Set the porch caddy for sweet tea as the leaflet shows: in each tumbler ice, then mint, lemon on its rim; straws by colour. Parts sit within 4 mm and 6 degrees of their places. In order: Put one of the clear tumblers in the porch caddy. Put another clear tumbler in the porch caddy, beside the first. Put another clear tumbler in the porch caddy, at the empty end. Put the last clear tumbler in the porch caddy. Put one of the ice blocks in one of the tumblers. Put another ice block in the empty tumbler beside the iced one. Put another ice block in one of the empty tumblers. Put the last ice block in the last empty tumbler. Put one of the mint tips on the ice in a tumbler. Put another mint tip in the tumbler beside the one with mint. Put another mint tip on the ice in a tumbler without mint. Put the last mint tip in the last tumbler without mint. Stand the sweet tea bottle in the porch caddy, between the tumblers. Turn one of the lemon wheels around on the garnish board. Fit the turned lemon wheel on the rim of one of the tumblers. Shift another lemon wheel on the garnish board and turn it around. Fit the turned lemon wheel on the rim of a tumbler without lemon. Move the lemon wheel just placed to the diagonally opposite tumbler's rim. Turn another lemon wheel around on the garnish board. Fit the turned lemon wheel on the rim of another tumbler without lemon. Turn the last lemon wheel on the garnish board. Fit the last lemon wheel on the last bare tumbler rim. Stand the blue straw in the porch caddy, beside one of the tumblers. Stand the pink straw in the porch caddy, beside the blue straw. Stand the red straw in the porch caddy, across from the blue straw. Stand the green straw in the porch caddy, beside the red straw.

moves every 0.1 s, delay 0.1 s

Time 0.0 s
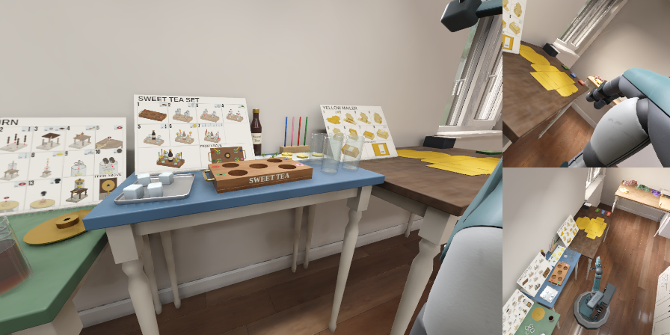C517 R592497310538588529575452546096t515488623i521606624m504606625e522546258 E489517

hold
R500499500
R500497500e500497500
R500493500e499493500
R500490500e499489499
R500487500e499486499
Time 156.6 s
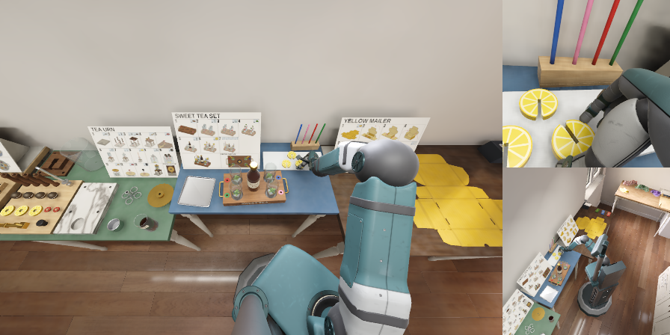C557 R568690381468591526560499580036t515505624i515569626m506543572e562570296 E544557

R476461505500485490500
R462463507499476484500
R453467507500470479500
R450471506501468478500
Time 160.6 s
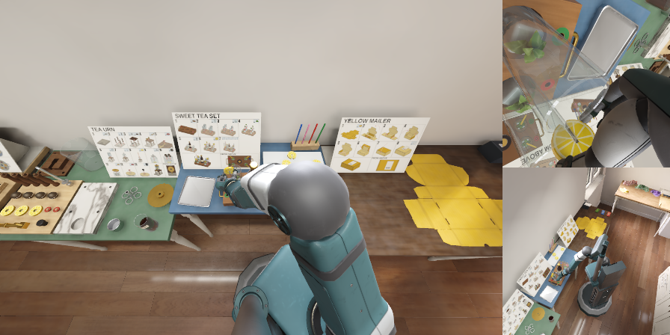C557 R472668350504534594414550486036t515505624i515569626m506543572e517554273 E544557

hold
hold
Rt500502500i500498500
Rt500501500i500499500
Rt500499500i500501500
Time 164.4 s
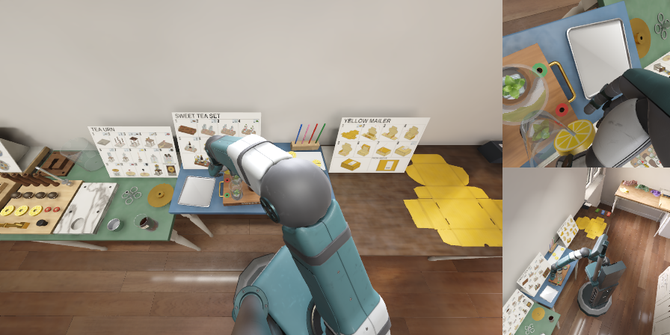C557 R472665351545581538417553484041t515508624i515586625m506543575e514560278 E544557

R500500503491508495500
R500501503491508495500
R501501503492507495500
R501501503493506496500
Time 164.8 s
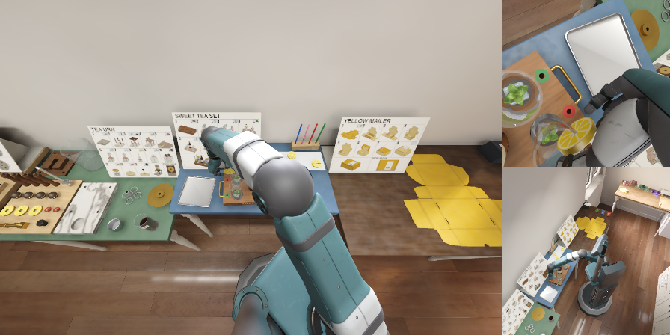C557 R473665352554582521419557486041t515508624i515586625m506543575e512567283 E544557

R500501502494505496500t500505500i500495500
R500501501
R500500501499501499500i500495500
Rt500504500i500495500
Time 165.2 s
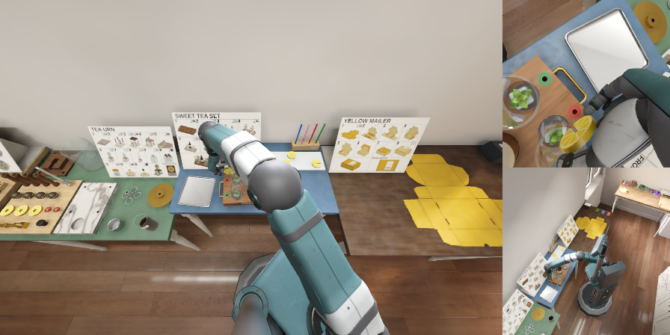C557 R473666352559580510421560486036t516511624i515582625m506543575e510573286 E544557

Ri500495500
Rt500503500i500499500
Rt500499500i500499500
Rt500502500i500497500m500500498
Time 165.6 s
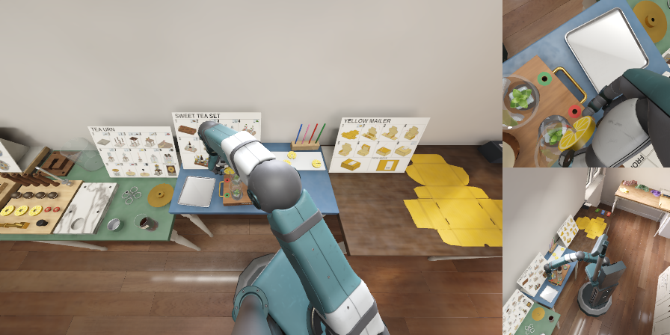C557 R473666353559580510421560487032t515514624i515578626m506543575e510573287 E544557

Rt500501500m500500497
R500494500t500503500
R500488500i500497500m500500498
R501485499
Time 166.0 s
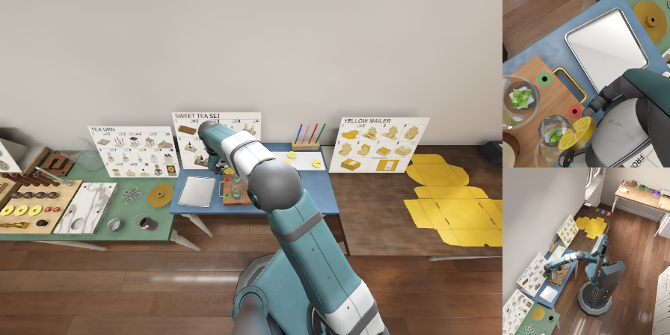C557 R473665353559580510421560487032t515514624i515578626m506543572e510573286 E544557

R501484499m500500499
R500482500
R500481500500501500500
R501480501500505500500
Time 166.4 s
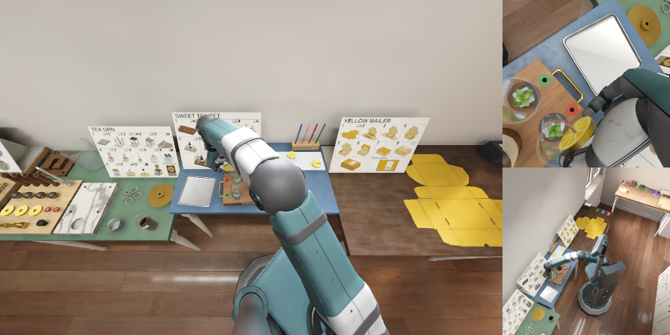C557 R473658353559580510421560487031t515515625i515578626m506543571e511570285 E544557

R501479504500510500500
R501487507500518500500
R502496509500526500500
R503505511500532500500
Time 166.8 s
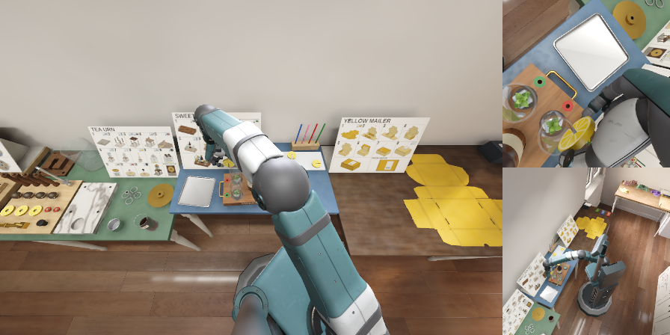C557 R473651354560580501420560499031t515515625i515578626m506543571e512569285 E544557

R504510512500535500500
R504512511500534500500
R504511510500530500500
R503508507500523500500
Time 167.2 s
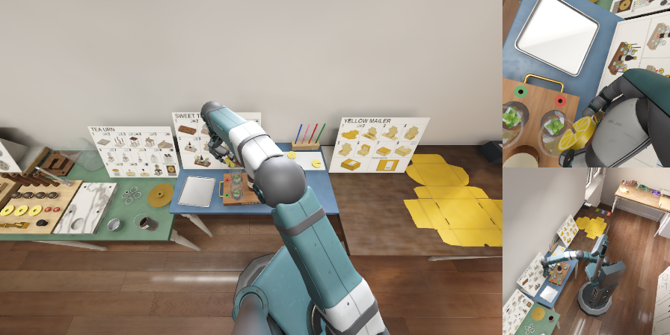C557 R474654357554580473429560536031t515515625i515578626m506543571e513575290 E544557

R502505505500516500500
R501503503500508500500
hold
hold
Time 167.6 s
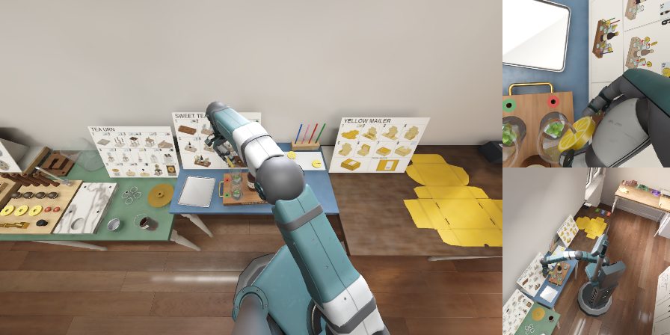C557 R475657359545580460440561553031t515515625i515578626m506543571e513578292 E544557

hold
hold
R500501499500497500500
R499503499500495500500
R499504499500494500500
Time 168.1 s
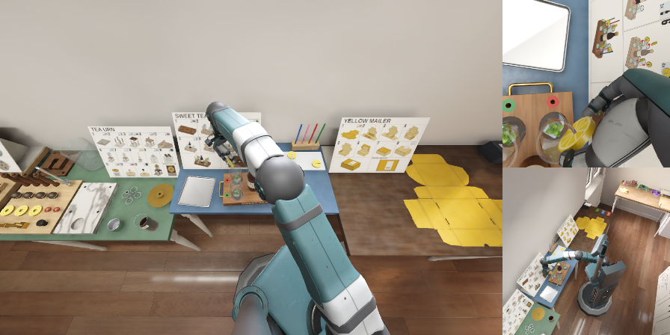C557 R475657359546580460440561552031t515515625i515578626m506543571e513578292 E544557

R499505500499494500500
R499508500
R500510500
R500512499500500500500
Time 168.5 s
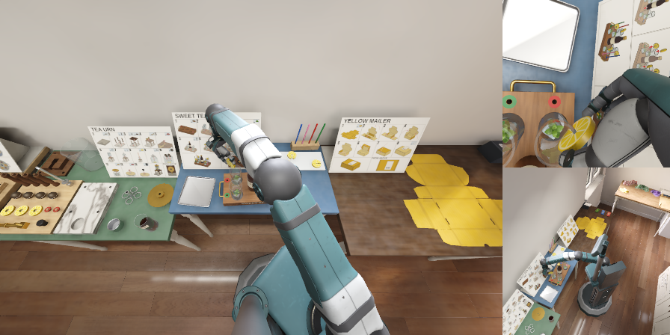C557 R474660359549579463436561547031t515514625i515578626m506543571e512581293 E544557

R500511500
R500511500
R501510500
R501506500
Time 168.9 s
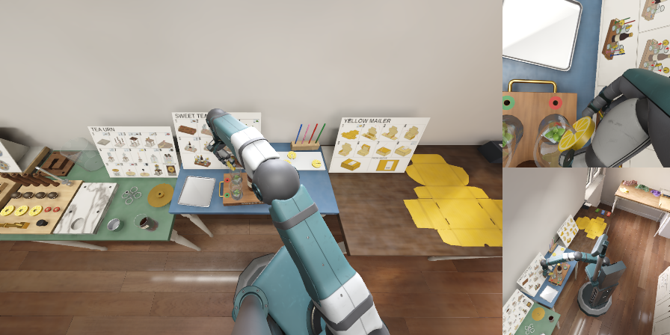C557 R474664359549579463436561547031t515514625i515578626m506543571e512582293 E544557

R500502500
hold
hold
Rt500501500i501498500
